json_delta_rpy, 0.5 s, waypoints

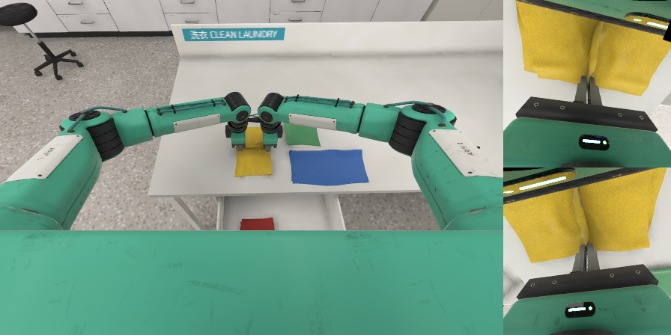R 600 -63 814, 0 -1 -100, 100 2 0, 4. L 601 47 815, -1 0 -100, -100 -2 1, 4. Base. Head 0 60. Camera 123 0 1492, 49 0 -87, 0 -100 0

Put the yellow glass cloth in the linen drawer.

{"right": {"position": {"x": 0.1, "y": 0.0, "z": 6.3}, "rotation": {"roll": -0.1, "pitch": 0.2, "yaw": 0.2}, "grip": 0.00}, "left": {"position": {"x": 0.2, "y": 0.1, "z": 6.5}, "rotation": {"roll": 0.2, "pitch": -0.3, "yaw": -0.5}, "grip": 0.01}, "head": {"pan": 0.0, "tilt": -0.1}}
